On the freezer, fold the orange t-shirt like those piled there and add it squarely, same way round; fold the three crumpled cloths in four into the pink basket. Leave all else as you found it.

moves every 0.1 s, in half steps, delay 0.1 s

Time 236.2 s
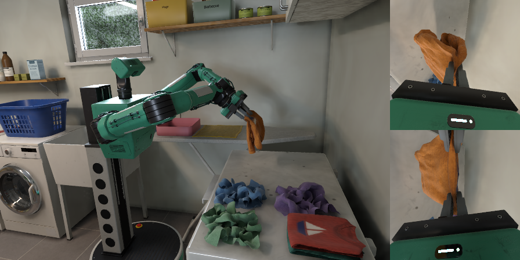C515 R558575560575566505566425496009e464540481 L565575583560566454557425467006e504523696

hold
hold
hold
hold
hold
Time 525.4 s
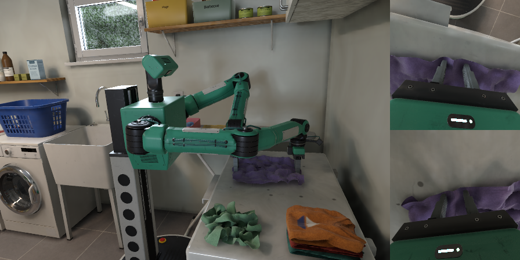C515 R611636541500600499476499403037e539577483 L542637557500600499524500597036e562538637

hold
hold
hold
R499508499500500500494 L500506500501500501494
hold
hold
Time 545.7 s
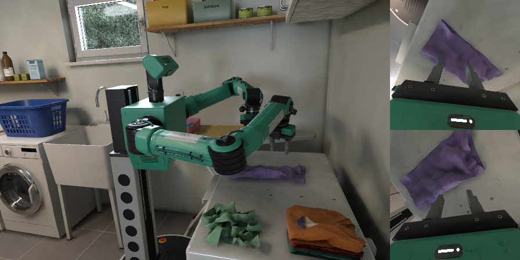C515 R581601518507597524579510440051e518570437 L564601559497598482598506518050e557546662

R463486525500466492500 L538490510492534494500
R463486525499464490503 L538488510492534494503
R462486524499464490500 L537488511492534494500
R463486523500468492500 L534490511492534494500
R476492516500480494500 L521494507496522496500
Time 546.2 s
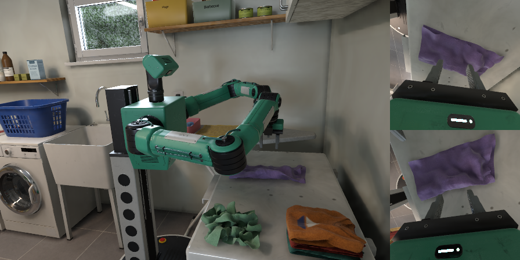C515 R572598524507596526595502468054e518570436 L575598562495597476599502486053e556550666

R490496507
hold
hold
hold
hold
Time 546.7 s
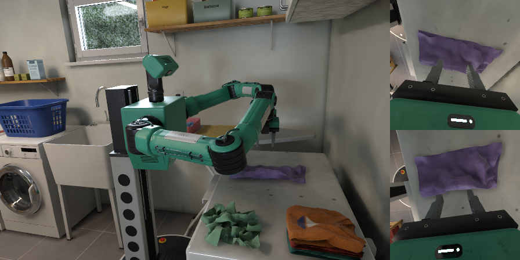C515 R569597526507596526597500476054e518570437 L578597563494597475597500476053e556552666

R518518490500500500487 L531516480500500500488e514502472
R542538480500500500475 L564536459500500500475
R555550473 L582550446
R554550475500500500487 L582550446500500500486
R551546477 L578546451e528526429
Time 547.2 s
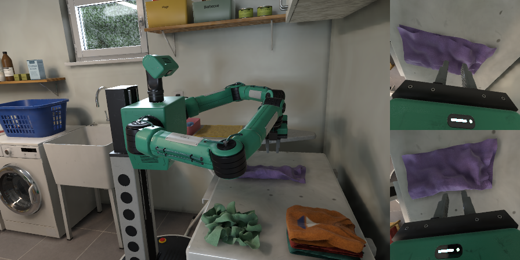C515 R578605522506596526597500476019e518573437 L591605554493597475597501476018e561554658

R550544479500500500491 L576544452500500497491e527524422
R550546479 L578544451e524528419
R550546479 L575548451e521532417
R533548487 L548548463
R514548497500500497495 L518548479499498499495
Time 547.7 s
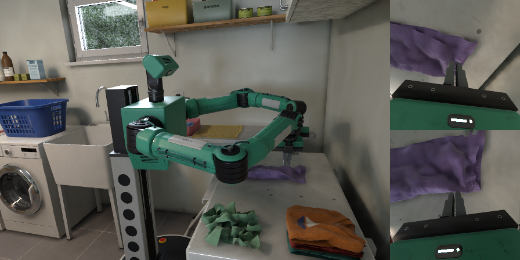C515 R591617517506596527597501477004e520579440 L611618542493597475597500476004e567561638

R504546504 L501544487
R501548504 L500546489
R503550503 L500548486
R504548501 L500546486e504522476
R503534503 L500534492
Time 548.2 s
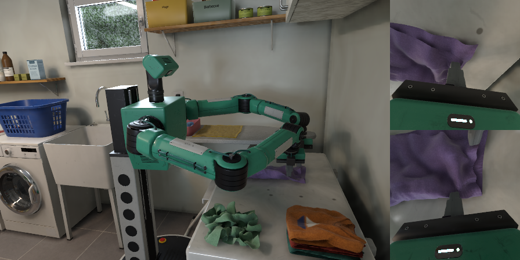C515 R593631517506596527597500477000e520586441 L612630538494597475597500477000e568568633

R499520501 L499520499
R497516500 L499514501
R497514500 L499512501
R499508501 L501508507
R499504501 L506504514
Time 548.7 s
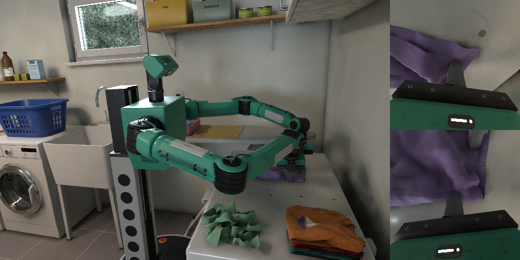C515 R594636518507596527597500477000e520589442 L613635537494597475597500477000e569571631

L508504517
L510504518
L510504518
L510504518
L510504518
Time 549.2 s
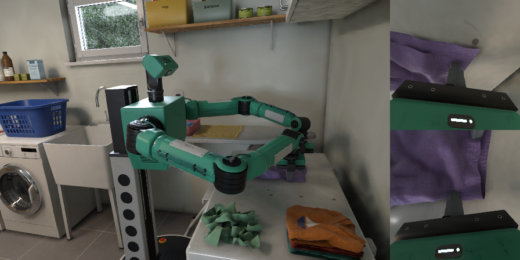C515 R594636518507596527597500477000e520589442 L615635541494597474597500477000e568571633

L510504518
L510504518
R499500501500500500510 L507500518501500501510
R497480500499500501508 L504482516501500501508
R497458500500500500505e504494504 L500460511500500500503e500478503
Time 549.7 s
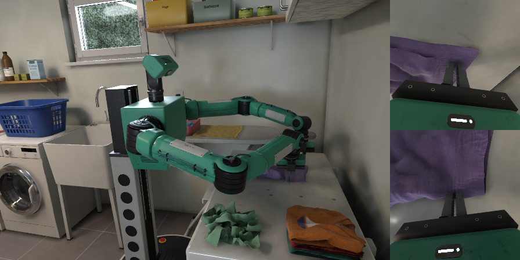C515 R594636518507596527597500477010e520589442 L618635545494597475597500477008e568572635

R496440501e506472500 L497444506
R492438503500500500512e506468500 L489440506501500499516
R482438507 L469442511
R470444513500500500522 L450444518500500500510
R462444516 L439446521
